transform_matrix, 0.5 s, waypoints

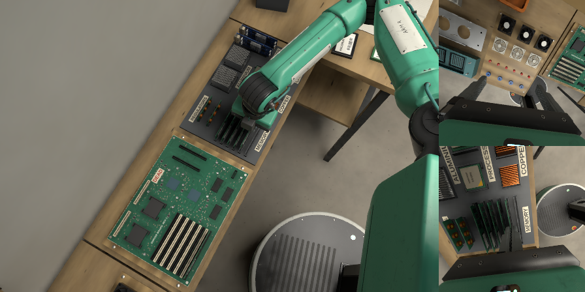R 424 -319 40, 0 -2 -100, -97 22 0, 2. L 510 333 224, 0 0 -100, 0 -100 0, 110. Base. Camera 399 97 981, 10 -33 -94, -96 -27 0
right matrix: -0.223 -0.975 -0.002 0.424 -0.975 0.223 -0.019 -0.319 0.019 -0.002 -1.000 0.040; gripper: 0.002
left matrix: 1.000 0.000 -0.002 0.510 0.000 -1.000 0.000 0.333 -0.002 0.000 -1.000 0.224; gripper: 0.110
base: 0.000 0.000 0.000

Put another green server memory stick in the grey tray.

right matrix: -0.223 -0.975 -0.010 0.425 -0.973 0.223 -0.052 -0.317 0.053 -0.002 -0.999 0.024; gripper: 0.000
left matrix: 1.000 0.000 -0.001 0.511 0.000 -1.000 0.000 0.333 -0.001 0.000 -1.000 0.224
